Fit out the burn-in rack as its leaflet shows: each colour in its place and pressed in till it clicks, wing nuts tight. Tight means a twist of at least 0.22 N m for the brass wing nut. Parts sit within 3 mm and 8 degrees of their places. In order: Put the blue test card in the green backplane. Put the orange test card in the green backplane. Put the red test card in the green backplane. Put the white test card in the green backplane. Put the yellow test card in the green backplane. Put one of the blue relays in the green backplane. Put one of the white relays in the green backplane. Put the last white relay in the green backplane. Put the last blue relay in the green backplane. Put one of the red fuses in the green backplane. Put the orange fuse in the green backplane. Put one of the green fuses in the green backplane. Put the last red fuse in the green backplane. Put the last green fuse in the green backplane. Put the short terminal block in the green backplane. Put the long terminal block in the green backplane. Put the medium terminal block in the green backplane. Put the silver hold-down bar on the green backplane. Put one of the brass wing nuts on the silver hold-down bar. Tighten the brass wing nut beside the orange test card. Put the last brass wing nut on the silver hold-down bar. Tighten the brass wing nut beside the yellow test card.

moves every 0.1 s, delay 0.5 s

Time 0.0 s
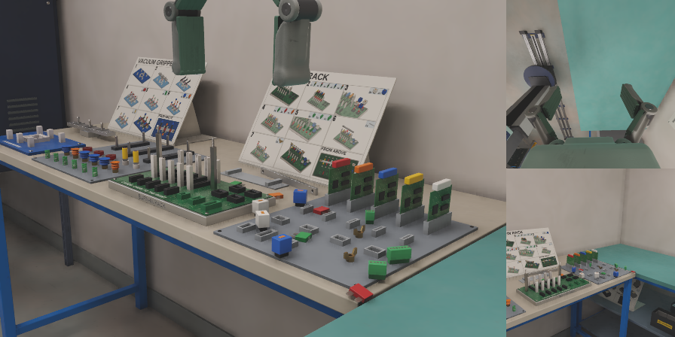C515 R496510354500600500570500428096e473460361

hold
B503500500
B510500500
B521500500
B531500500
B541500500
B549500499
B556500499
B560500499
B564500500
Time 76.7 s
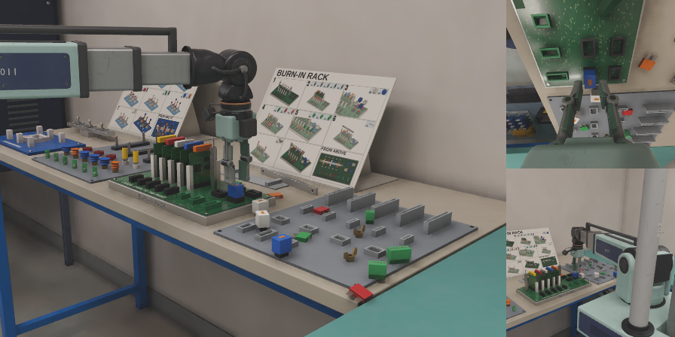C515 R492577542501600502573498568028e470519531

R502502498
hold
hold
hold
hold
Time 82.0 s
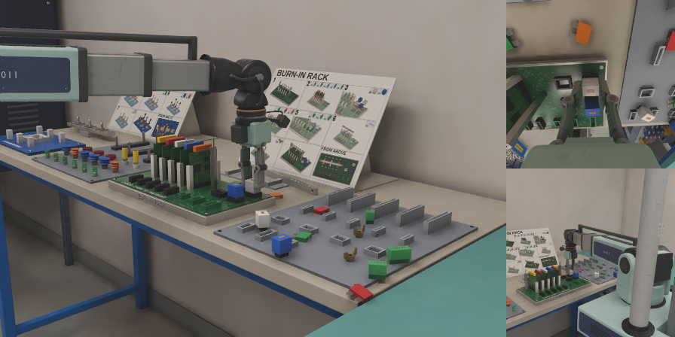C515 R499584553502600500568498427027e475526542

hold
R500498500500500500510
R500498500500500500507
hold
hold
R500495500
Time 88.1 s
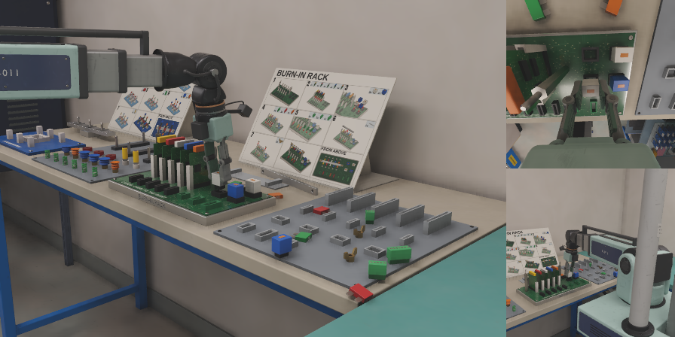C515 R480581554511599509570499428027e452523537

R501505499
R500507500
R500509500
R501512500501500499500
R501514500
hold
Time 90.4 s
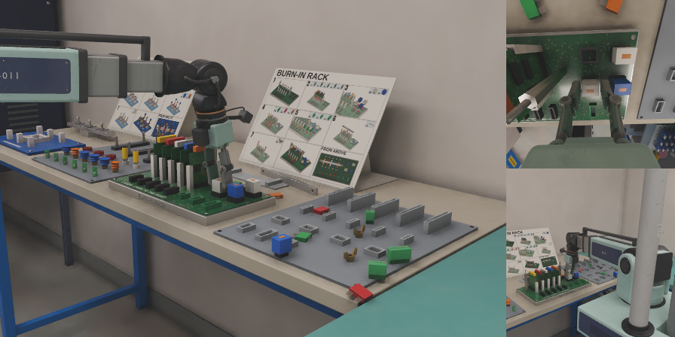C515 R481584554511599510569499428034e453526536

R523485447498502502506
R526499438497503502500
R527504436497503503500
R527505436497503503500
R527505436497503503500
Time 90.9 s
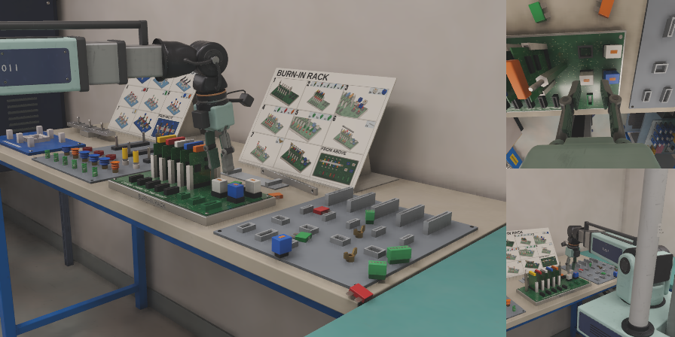C515 R483570549511599509569499427034e455514531

R527505436497503502500
R527505436497503502500
R527505436497503503500
R527506436497502503500
R525509440497502503500
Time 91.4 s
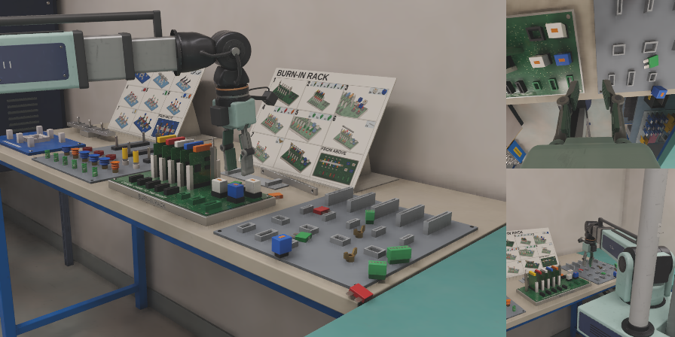C515 R494569521506600505566500425040e468514509

R522514447497502502500
R515520464498502501500
R508523481
R503518493
hold
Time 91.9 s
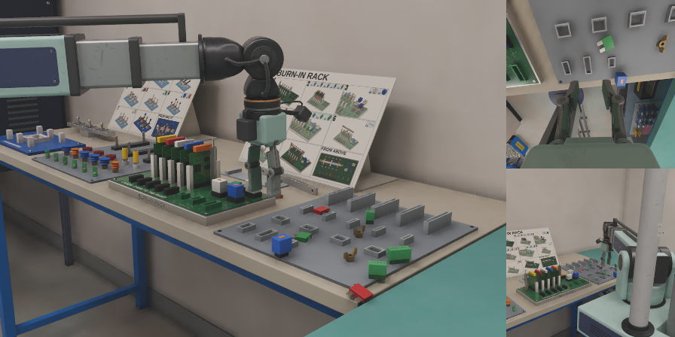C515 R506572492502600502563500422040e482516487

hold
hold
R499509500500499500500
R499518500500498500500
R499523500
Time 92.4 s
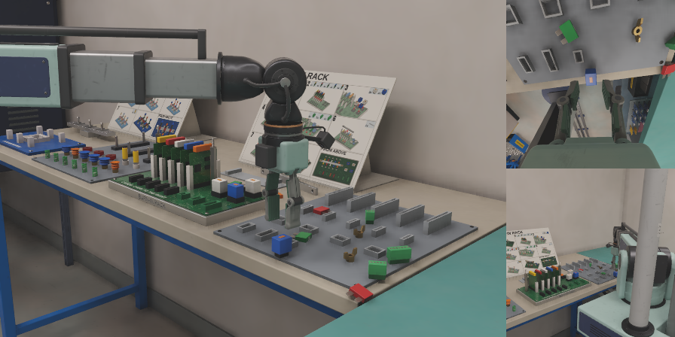C515 R512580479501600500561499421040e486523480

R500520500
R500513500
hold
hold
hold
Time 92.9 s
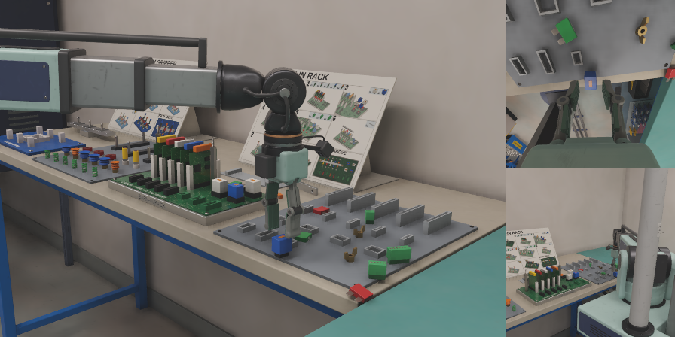C515 R511585479501600500562499422040e486527480

R500500500500500500460
hold
hold
hold
hold
hold
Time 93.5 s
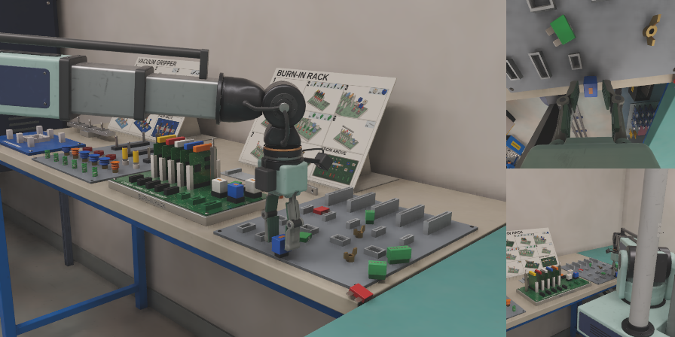C515 R511589479501600500562499422040e486530480

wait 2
R500489502
R499479506500503500500
R495474521500510500500
R490477538500519500500
R486482552500526500500
R484486558500529500500
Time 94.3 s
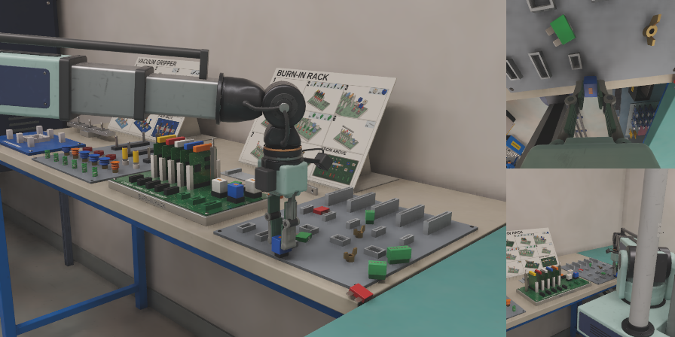C515 R511588479501600500562499422021e486529480

R484489561500530500500
R484490562501531500500
R484491562501531500500
R484491561501532500500
R484490561500531499500
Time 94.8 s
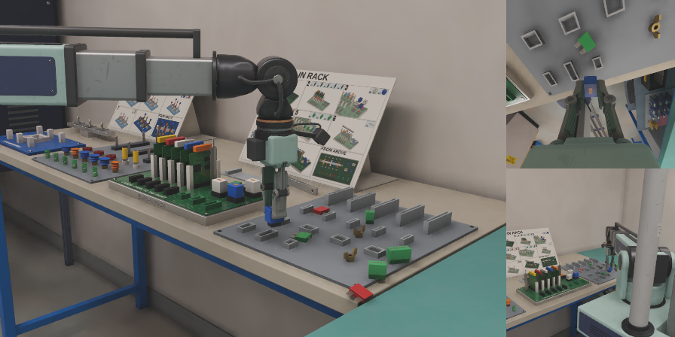C515 R507578496501600499537499407021e482521494

R484490562500531499500
R484490562501531499500
R484490562501532500500
R484491561501531500500
R485495559501530500500
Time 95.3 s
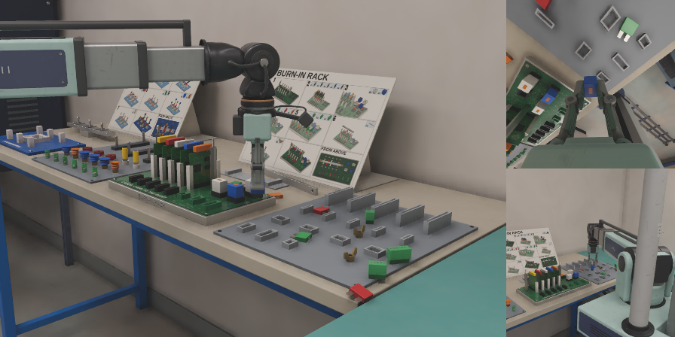C515 R500573525501600498489498401021e475517518

R487508550501526500500
R490522539501520500500
R494530523501512500500
R497528510
R499518503
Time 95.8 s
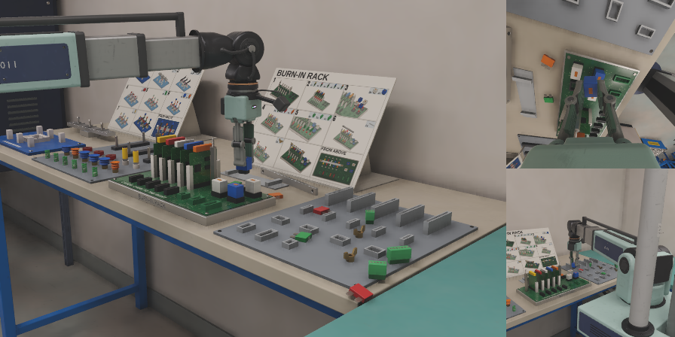C515 R493569553501600498444499417021e470513542

hold
hold
hold
R500501499500501500500
R500502499
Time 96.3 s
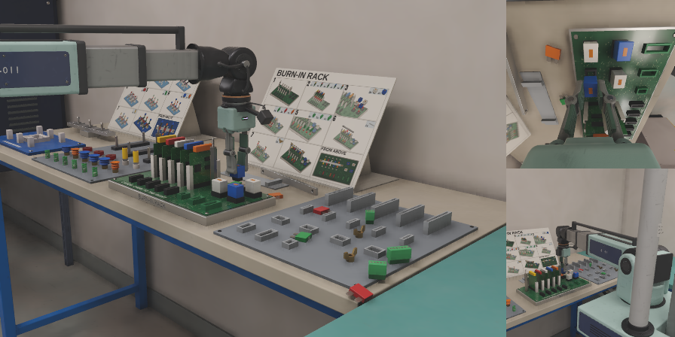C515 R490580563501600499429499429021e468522551

R501502499500502500500
R501502499501502500500
R500503499
R500504499501501501500
R500507499
R500509500
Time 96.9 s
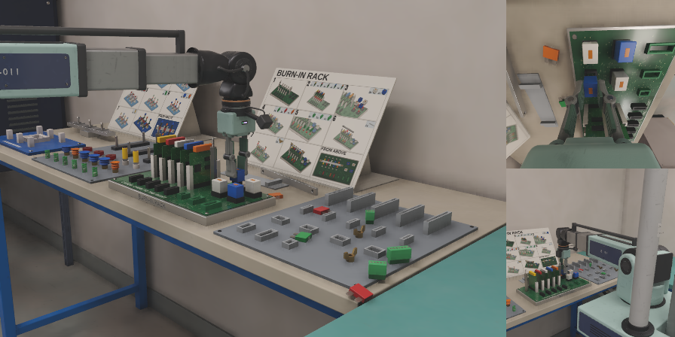C515 R490581563501600499428500430021e468523551

R500512500
R500514500
hold
R500508500
hold
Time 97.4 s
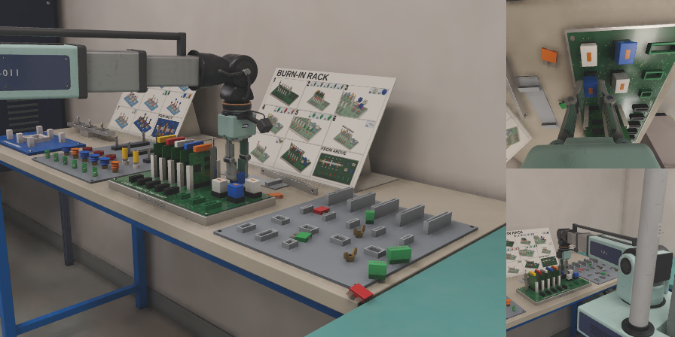C515 R490583563500600500427500431021e469525550

hold
R500503500
R500499500
hold
R500498500
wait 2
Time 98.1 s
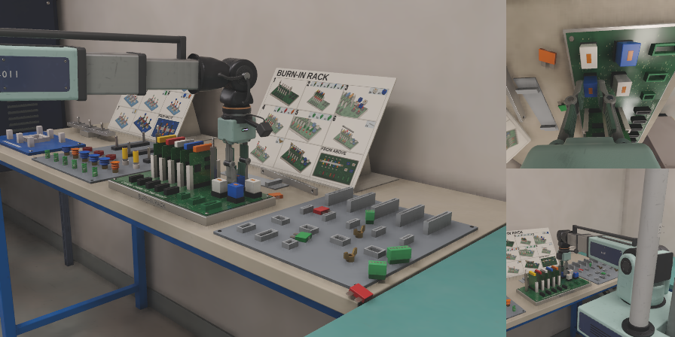C515 R490584563500600500427500431021e468526550

R500498500500500500510
R500498500500500500507
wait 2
R500495500
R500485500
R508476495497500497500
R522475488493500493500
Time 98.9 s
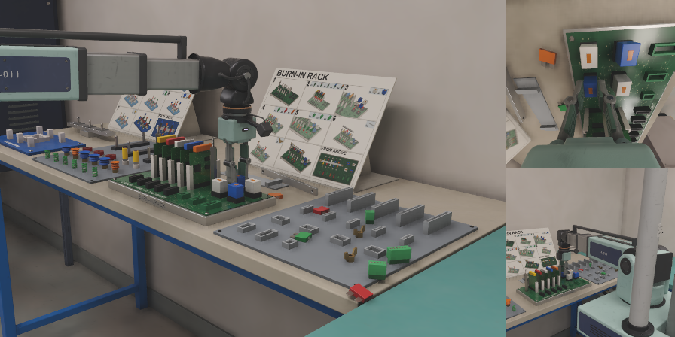C515 R490584563500600500427500431028e468525550

R538483480488500488500
R549497474484500484500
R556507471482500482519
R558512469481500481500
R558512469481500480500
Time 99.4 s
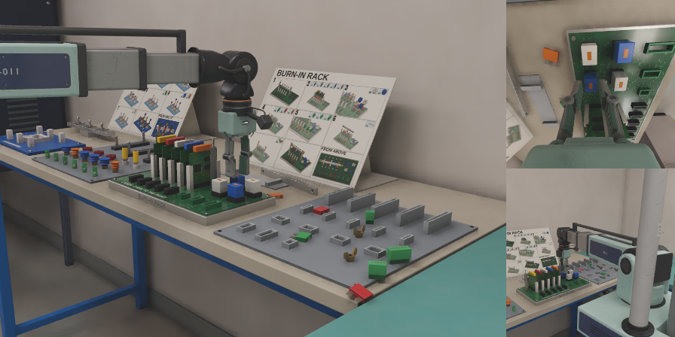C515 R491578562502600498427500431028e469520550

R556512470482500481500
R549510474484500483500
R539508479487500486500
R525505487491500491500
R512503493
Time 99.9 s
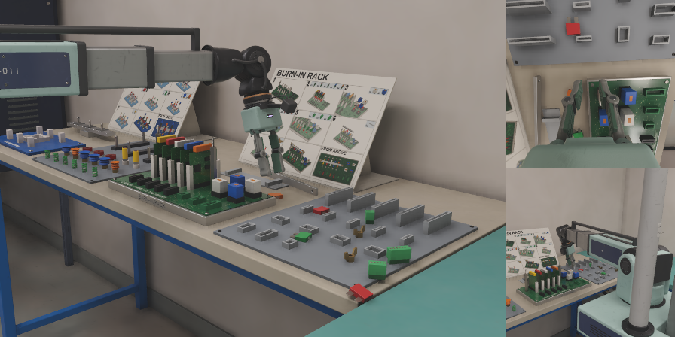C515 R514578550526593473427501431043e479525552

R504501498498500498500
hold
R500500500
hold
hold
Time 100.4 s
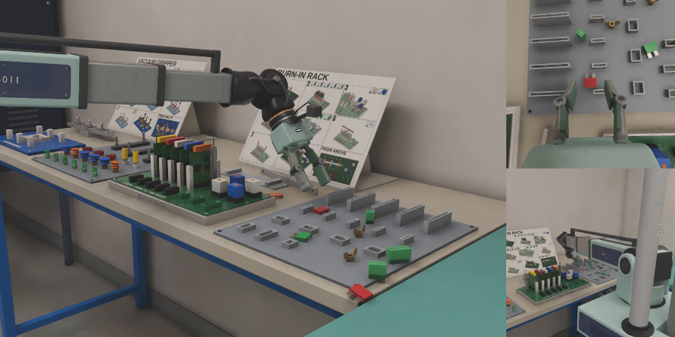C515 R533581540544578456428502431047e486535553

R501508498500500501500
R503516497499500502500
R504521497
R504521497
R502520497
R502517497
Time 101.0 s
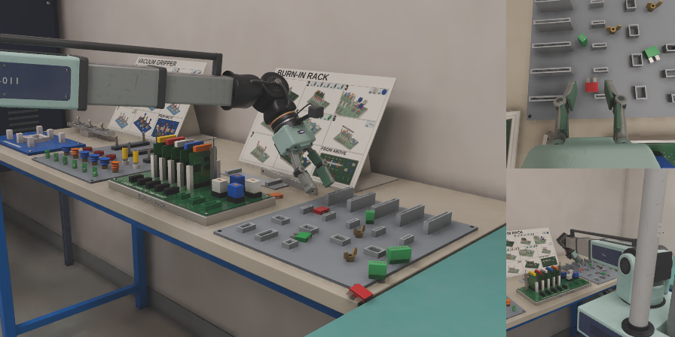C515 R533581540545577455428502431047e486535553

R501511499
hold
hold
hold
R500500500500500500460
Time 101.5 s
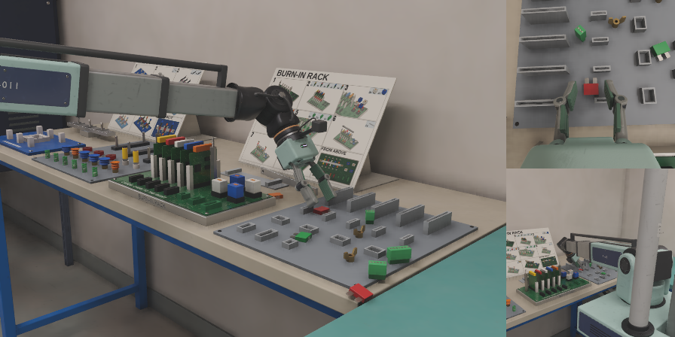C515 R534590538544577454428500431047e488543553

R500500500500500500460
R500500500500500500460
R500500500500500500460
R500500500500500500490
R500500500500500500490
R500500500500500500490
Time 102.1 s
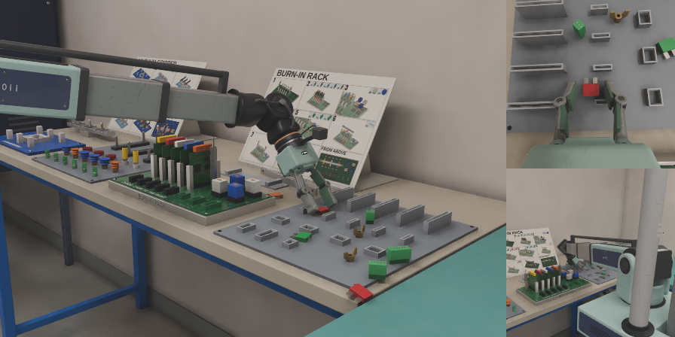C515 R535592538544577454428500431047e488544552

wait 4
R500490500
R499478500501500501500
R492463501503500503500
R483455503507500507500
R467459507513500513500
R453469510519500518500
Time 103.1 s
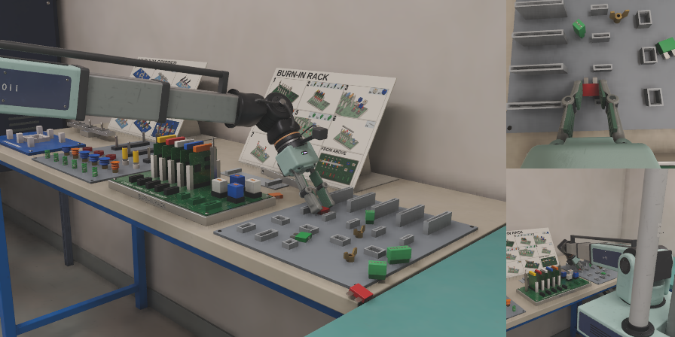C515 R535592538544577454428500431028e488544552

R443482513524500522500
R438491514526500525500
R436496514527500526500
R435497514527500526500
R434496515527500526500
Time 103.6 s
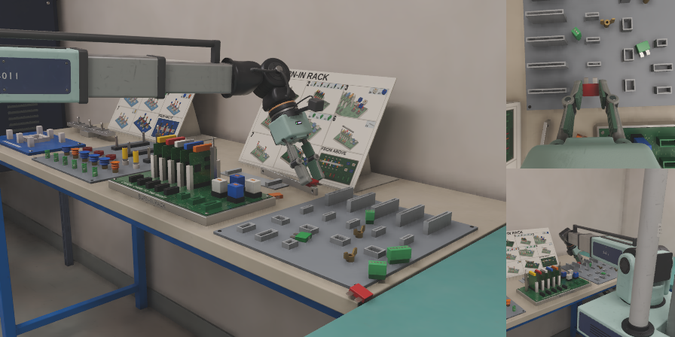C515 R524575540532588466427500431028e484524548

R434496515528500527500
R434496515528500527500
R435496514528500527500
R435496514527500526500
R438500513526500525500
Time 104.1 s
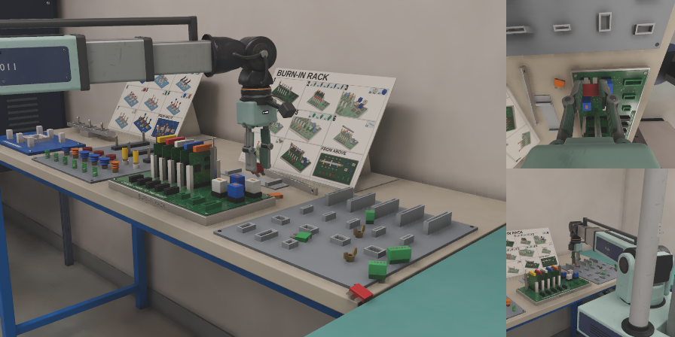C515 R496572546495600506427501431028e475516533

R448512511522500521500
R461525507517500516500
R478531504510500510500
R490529502
R498519501
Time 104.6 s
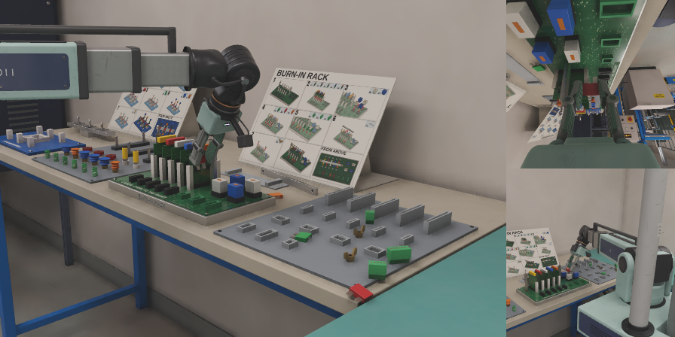C515 R466570553459579545427501431028e466524520

hold
hold
hold
R500501500
R500502499500499501500
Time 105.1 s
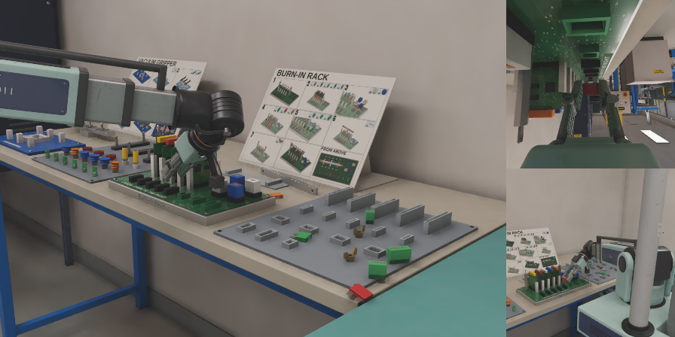C515 R456581555448564556427500432028e462540516

R500502499
R500502499
R500502499501500501500
R500502499
R501503499500499501500
R500504500500499501500
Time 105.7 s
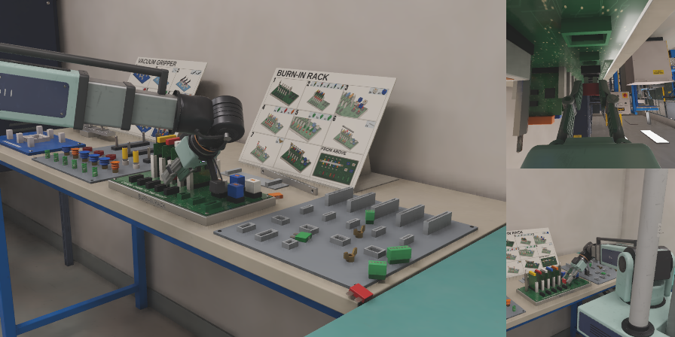C515 R456582555447564556428500431028e463541516

R500507500
R499510500
R499512501
R499514501
R499512501
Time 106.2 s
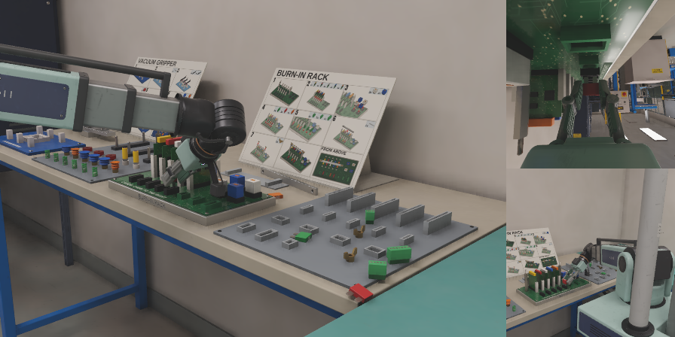C515 R456583555445563555428499430028e464543516

hold
hold
R500503500
R500500500
hold
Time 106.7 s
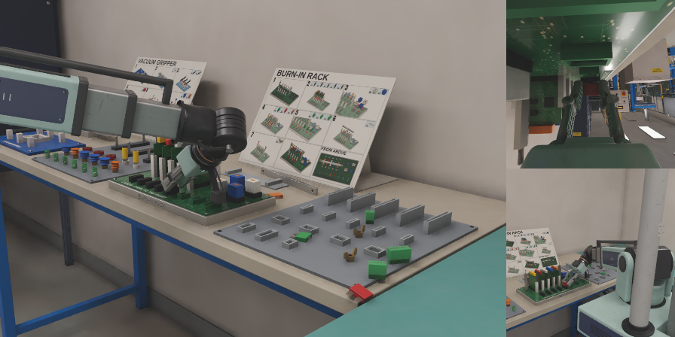C515 R456586555445561557428500431028e464546515

hold
R500500500499500500510
R501500500499500500507
hold
R500500500
R500498500
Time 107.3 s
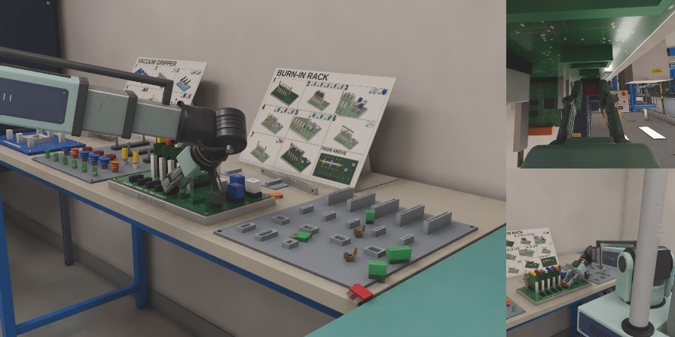C515 R456586555445562556428499430028e464545515

R500489500
R500476500
R500460500
R502448500
R510441502500502499500
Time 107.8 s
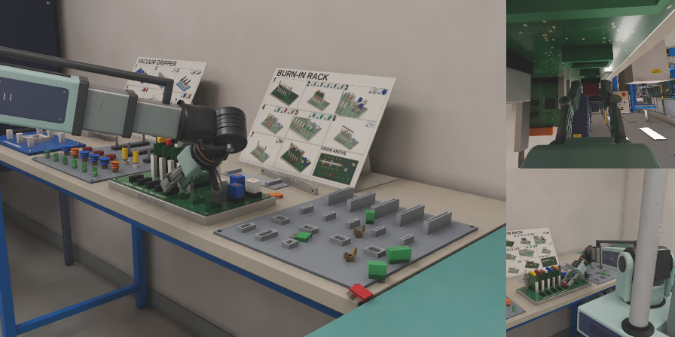C515 R456586555445563555428499430035e464545516

R521442504499504499500
R538456508497507498500
R553474511496509497500
R563496513496511497500
R566511513495512497503
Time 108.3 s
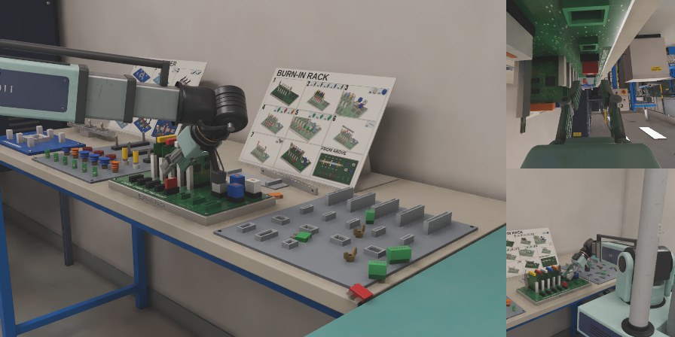C515 R457571555446563555428499431035e464530516

R565520513495512496500
R564523513495511496500
R563526512495511495500
R560528511495511496500
R550534509496509496500
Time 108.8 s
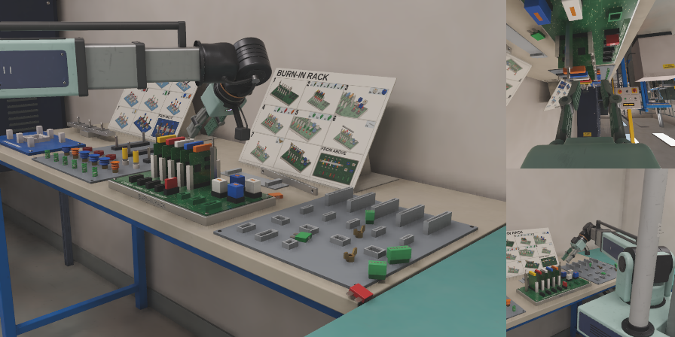C515 R477557559455568558420499440035e481519519

R537540507497507497500
R521539504
R509533502499502499500
R503520501
hold
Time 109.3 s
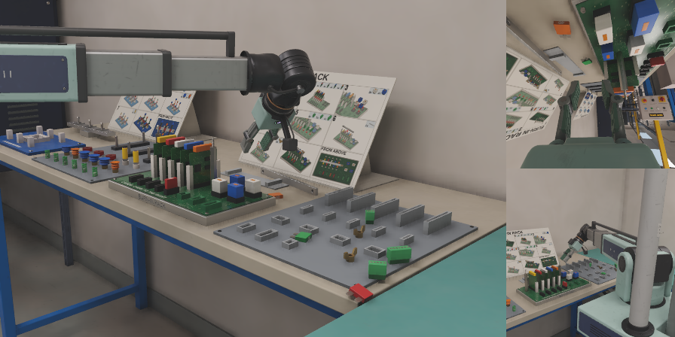C515 R505569564470575559411499455038e500526524

R500502500
hold
hold
R499508501
R499516501500501500500
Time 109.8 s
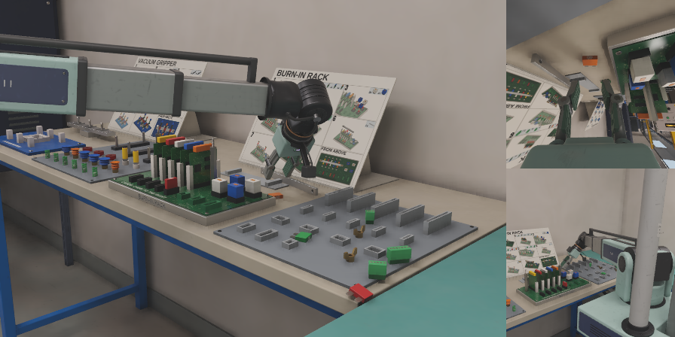C515 R513583566474577558409500459038e504537525

R499521502
R499521503
R499519503
R499516503
R499511501
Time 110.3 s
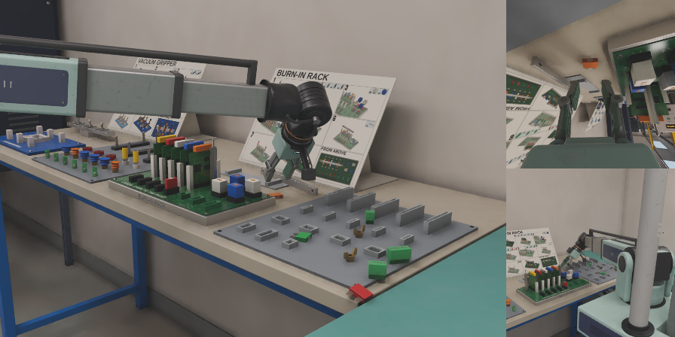C515 R513585566474577558409500459038e504539525

hold
hold
hold
R500500500500500500462
hold
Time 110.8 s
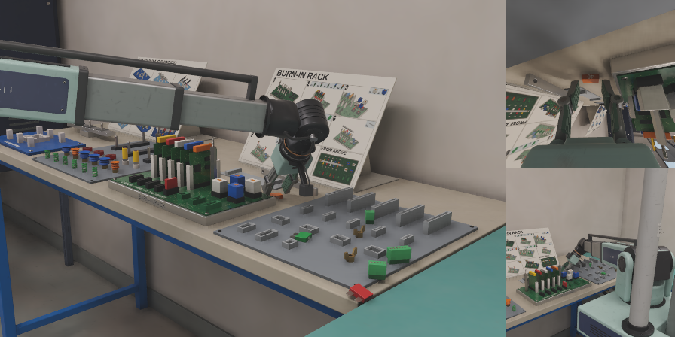C515 R512593567474577559408500460038e503546526

hold
hold
hold
hold
hold
hold
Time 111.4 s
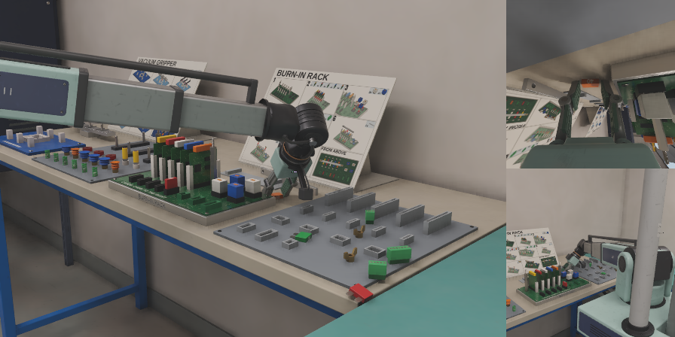C515 R512594567474577559408500460028e503546526

R500489500
R500476500
R498458500499500499500
R495447500498499498500
R490440500495499496500
R482440500491498493500
R471444501486498488500
R461451501481497483500
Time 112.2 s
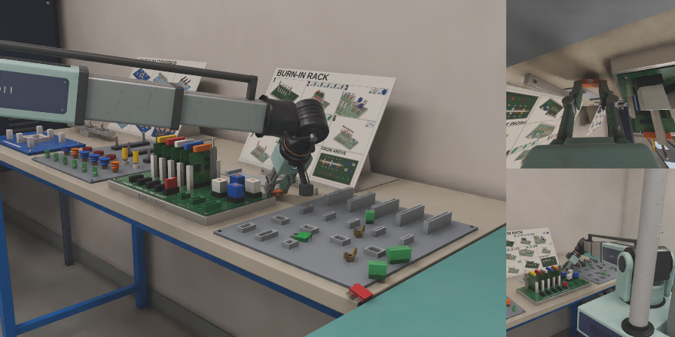C515 R512589567475577559408500460028e503539526

R451461501475496479500
R445471500471494477500
R441481500468494477500
R440488500467494477500
R440493500466494477500
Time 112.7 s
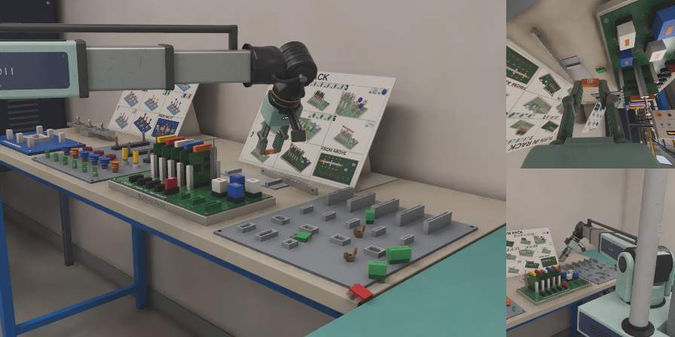C515 R505563567483587547410505457028e488511533

R440495500466493478500
R441500499466494479500
R443506499466494480500
R448516500469495482500
R455525501472497485500
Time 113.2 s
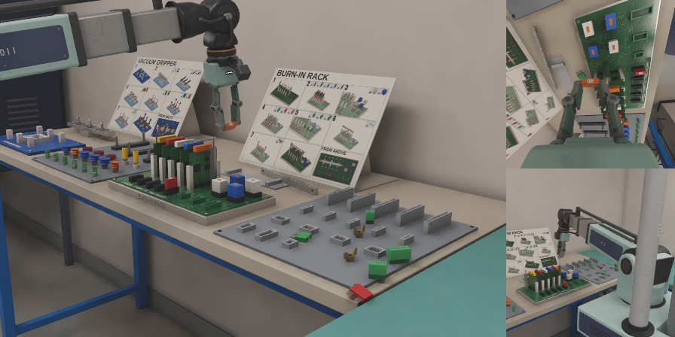C515 R479552567515599502418513445028e446500554

R466536500479498489500
R476542500485499493500
R485546500491499497500
R492546500495500499500
R497542500
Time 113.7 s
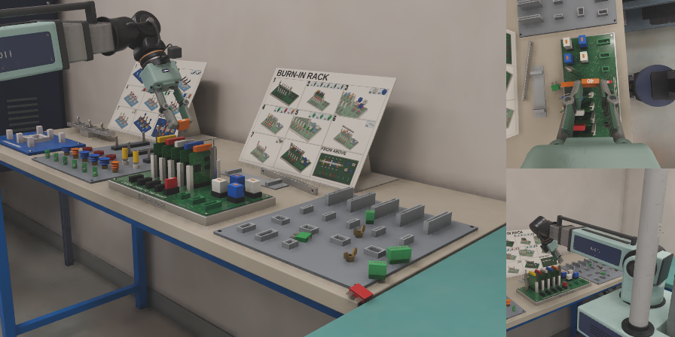C515 R453555567546578458427506432028e410514572

R499533500500500500500
R499520500
hold
hold
R500500500
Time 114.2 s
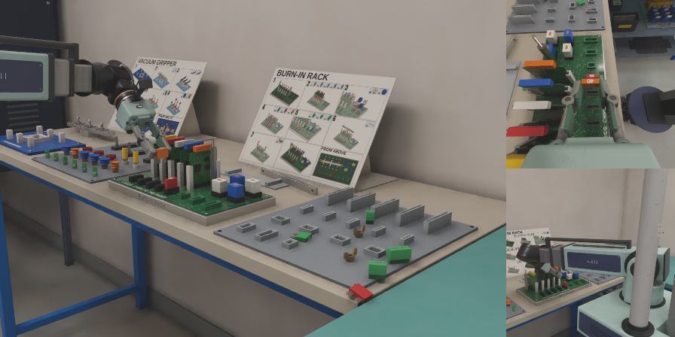C515 R444574567553563444428499430028e402536577

hold
hold
R500501500
R501503499
R501505499
R501506499
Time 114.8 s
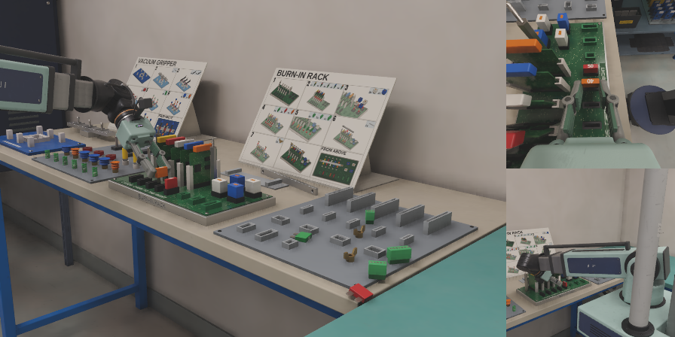C515 R444581567553564444428499430028e402540577

R500508500501500500500
R500509500
R501511499
R501512499
R501511499
hold
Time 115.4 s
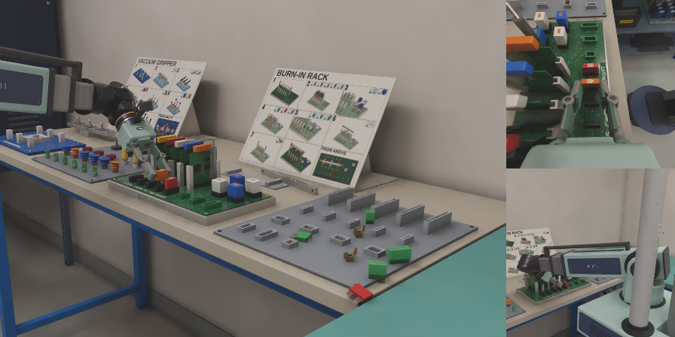C515 R444583567553564444428500430028e402542577

hold
R501503500
R500500501
hold
hold
